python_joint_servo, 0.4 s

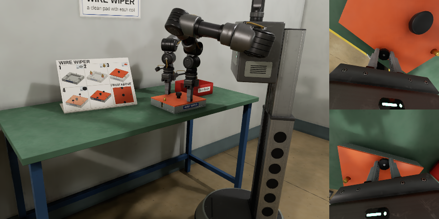R joints 97 25 -113 105 -69 1 3, 500 -188 67, 0 0 -100, -24 -97 0, 27. L joints 104 -16 -118 109 -56 3 18, 356 -55 67, 0 0 -100, -24 -97 0, 28. Torso joints 782. Base. Camera 290 1439 481, 13 -94 -31, -99 -15 2
right.servo_j([1.686, 0.436, -1.973, 1.829, -1.202, 0.011, 0.050])
right.gripper.move(0.027)
left.servo_j([1.818, -0.271, -2.056, 1.899, -0.974, 0.056, 0.315])
left.gripper.move(0.028)
torso.move(0.782)
base.move(0.000, 0.000, 0.000)

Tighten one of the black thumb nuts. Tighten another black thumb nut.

right.servo_j([1.663, 0.443, -1.937, 1.833, -1.234, -0.003, 1.018])
right.gripper.move(0.001)
left.servo_j([1.823, -0.271, -2.065, 1.905, -0.961, 0.057, -0.647])
left.gripper.move(0.001)
